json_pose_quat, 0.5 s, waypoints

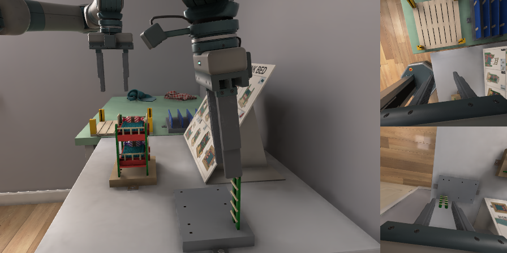R 638 -254 928, 13 0 -99, 0 100 0, 50. L 412 300 987, 0 0 -100, 100 0 0, 60. Base. Camera 527 -668 1085, 13 96 -23, 99 -13 0
{"right": {"position": [0.638, -0.254, 0.928], "rotation": [0.065, -0.001, 0.998, -0.001], "gripper": 0.050}, "left": {"position": [0.412, 0.300, 0.987], "rotation": [0.001, -0.708, -0.706, 0.000], "gripper": 0.060}, "base": [0.000, 0.000, 0.000]}

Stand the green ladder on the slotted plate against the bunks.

{"right": {"position": [0.638, -0.254, 0.913], "rotation": [0.066, -0.001, 0.998, -0.001]}, "left": {"rotation": [0.000, -0.708, -0.706, -0.001]}}
